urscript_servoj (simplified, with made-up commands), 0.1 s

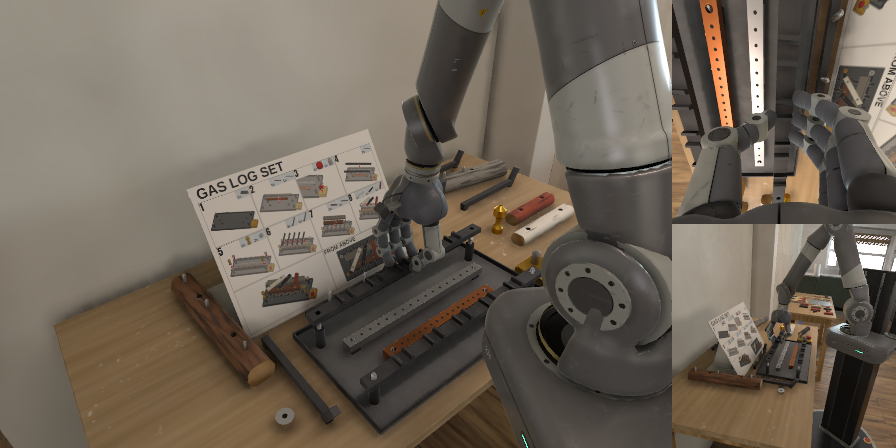R joints 55 18 -18 134 13 34 -44, 204 -360 102, 10 0 -100, 56 -83 6, 17, tips 0 -21 175, 30 19 178, 0 19 178, -30 19 177. Torso joints 756. Base. Camera 347 351 644, -1 -84 -54, -100 5 -6
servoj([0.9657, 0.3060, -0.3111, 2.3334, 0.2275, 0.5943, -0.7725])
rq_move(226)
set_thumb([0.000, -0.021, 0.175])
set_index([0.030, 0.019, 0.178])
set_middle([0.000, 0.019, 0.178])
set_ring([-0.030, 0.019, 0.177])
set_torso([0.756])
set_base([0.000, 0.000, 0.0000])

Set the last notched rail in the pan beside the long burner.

servoj([0.9704, 0.3012, -0.3108, 2.3344, 0.2281, 0.6004, -0.7794])
rq_move(251)
set_thumb([0.000, 0.016, 0.155])
set_index([0.030, -0.004, 0.167])
set_middle([0.000, -0.005, 0.167])
set_ring([-0.030, -0.002, 0.168])
set_base([0.000, 0.000, 0.0001])
